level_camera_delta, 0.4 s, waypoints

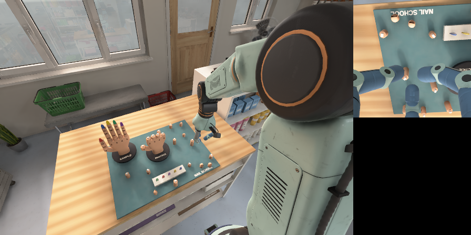R 113 514 413, -1 100 0, -99 0 12, 19, tips 0 -20 143, 14 8 141, -14 8 141. Base. Camera 712, 0 68 73, 100 0 0

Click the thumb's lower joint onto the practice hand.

R464513536501579500526t500490504i513507505m487507505
